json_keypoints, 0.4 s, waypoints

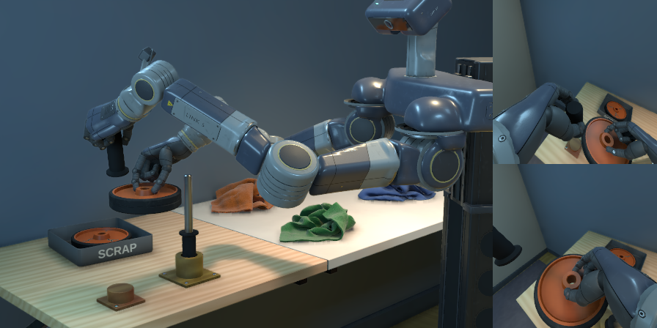R 629 -117 254, 34 49 -80, 82 -57 0, 23, tips 15 19 124, 15 70 125, 6 45 63, -10 43 56, -22 42 51. L 688 4 385, -8 -71 -70, -99 12 0, 25, tips 14 -23 124, 24 -61 125, 7 -65 125, -10 -43 56, -22 -42 50. Base. Camera 566 1547 647, -10 -97 -20, -99 10 0
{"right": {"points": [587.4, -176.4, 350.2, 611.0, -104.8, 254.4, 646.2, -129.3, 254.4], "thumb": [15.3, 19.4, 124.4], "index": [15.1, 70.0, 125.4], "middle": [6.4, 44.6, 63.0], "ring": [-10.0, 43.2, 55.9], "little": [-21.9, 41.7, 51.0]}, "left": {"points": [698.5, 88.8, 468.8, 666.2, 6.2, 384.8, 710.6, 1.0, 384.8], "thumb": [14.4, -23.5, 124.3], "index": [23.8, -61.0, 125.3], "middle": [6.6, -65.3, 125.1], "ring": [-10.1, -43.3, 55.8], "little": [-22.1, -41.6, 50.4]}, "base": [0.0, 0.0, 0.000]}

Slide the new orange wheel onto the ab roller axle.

{"right": {"points": [551.4, -226.3, 420.5, 568.8, -155.0, 324.5, 594.2, -166.7, 324.5], "thumb": [16.6, 33.7, 121.8], "index": [16.9, 55.7, 121.9], "middle": [6.4, 43.9, 63.6], "ring": [-10.3, 42.9, 55.9], "little": [-21.4, 41.5, 51.3]}, "left": {"points": [698.3, 88.8, 469.2, 673.4, 5.4, 385.3, 703.0, 1.9, 385.3], "thumb": [15.8, -38.5, 120.8], "index": [22.8, -56.4, 124.0], "middle": [6.2, -56.2, 121.8], "ring": [-10.2, -43.5, 55.8], "little": [-21.8, -41.6, 50.3]}}
